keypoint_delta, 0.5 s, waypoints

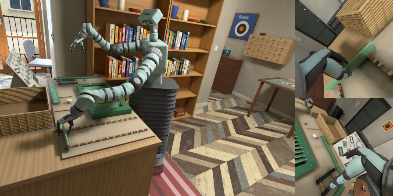R -509 300 1406, 0 100 0, -61 0 -79, 81, tips 13 -10 103, 18 89 104, 3 90 105. L -328 552 709, 0 100 -1, 86 0 50, 19, tips 13 -23 105, 20 -55 105, 6 -55 105. Base. Camera 600, 5 40 91, 99 -13 0

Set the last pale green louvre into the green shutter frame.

R501500500498500499499499499t500500500i500500500m500500500 L500500499485500493515500510t500490500i500508500m500509500 B500500500
